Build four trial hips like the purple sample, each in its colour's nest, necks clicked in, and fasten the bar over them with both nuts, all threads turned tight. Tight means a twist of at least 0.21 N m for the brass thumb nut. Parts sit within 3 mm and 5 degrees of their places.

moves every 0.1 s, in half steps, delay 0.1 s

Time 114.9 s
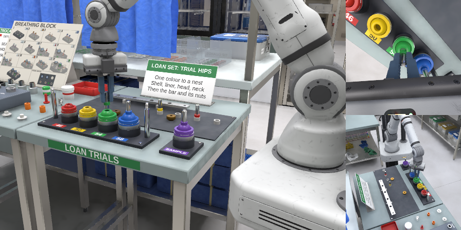C519 R453567478500600500592500539011e526459450

R501516499
R500514500
R500514500
R500512500
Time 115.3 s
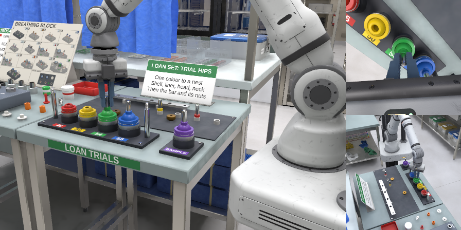C519 R453570478500600500592500539011e525460450

R500518500
R500522500
R500526500
R500526500
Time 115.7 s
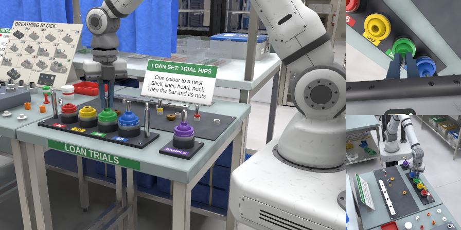C519 R453571478500600500592500539011e524460451

hold
hold
R500512500
R500502500499500499513
R500500500
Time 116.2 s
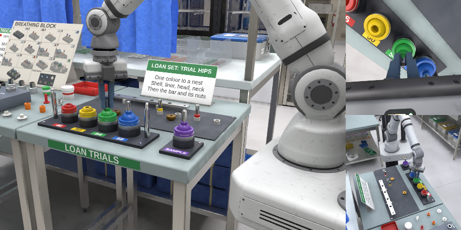C519 R453571478500600500592500539011e524460451

hold
hold
hold
hold
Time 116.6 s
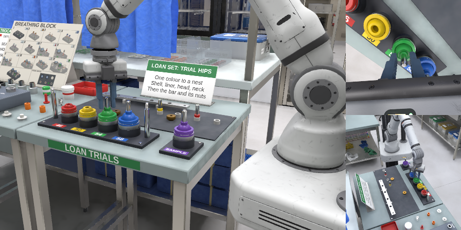C519 R453571478500600500592500539024e524461451

R501474499500500500504
R501446499
R501416501
R504402504
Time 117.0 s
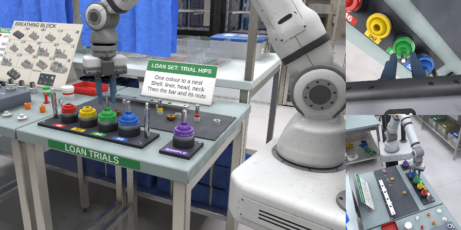C519 R453566478500600500592500539028e527459450

R509394511
R518398519
R534424540
R550454560
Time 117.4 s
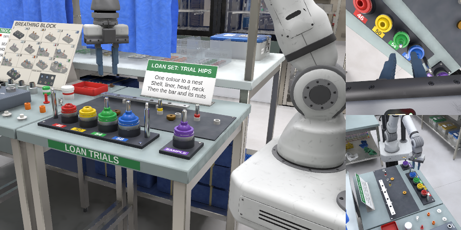C519 R455545480500600500592500539028e535454447

R564480576
R571494580
R572498581
R571500582
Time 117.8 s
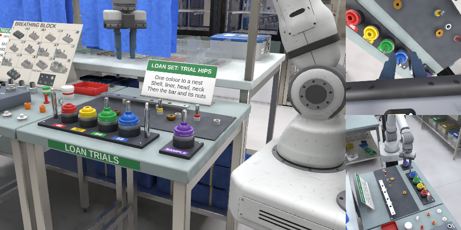C519 R468538495500600499592500539028e543451450

R571500582
R569506581
R558534567
R544568549
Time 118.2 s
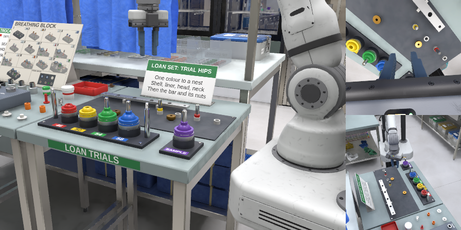C519 R482539512500600499592501539028e548450455

R527592530
R515602516
R506600505
R501592501
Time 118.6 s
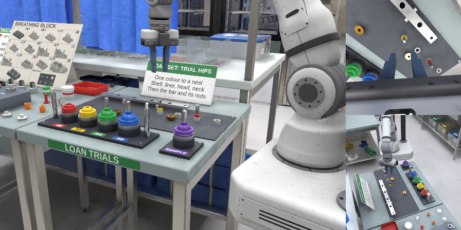C519 R489556519500600499592500539028e546453462

R500570500
R500548500
R500528500
R500516500
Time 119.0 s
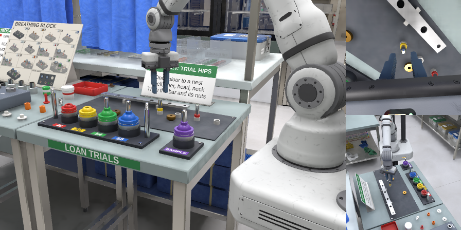C519 R489571520500600499592500539028e541457467

R500508500
hold
hold
hold
